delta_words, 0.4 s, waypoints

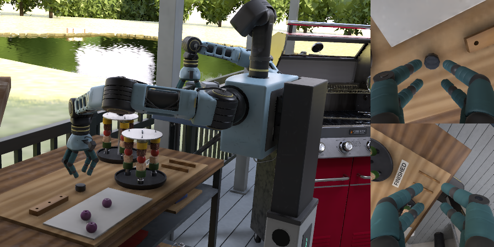R 35 356 1883, 0 100 0, 100 0 9, 27, tips 19 -22 131, 19 22 131, -19 22 131, -19 -22 131. L -324 554 1500, 0 100 0, -77 0 -64, 31, tips 18 24 131, 19 -24 131, -19 -23 131, -19 23 131. Base. Camera 639, 1 24 97, 100 -6 0

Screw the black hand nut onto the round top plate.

R right 0 open 1t500500500i500500500m500500500r500500500 L right 2 down 34 near 1 close 2t500498500i500502500m500502500r500498500 B500500500
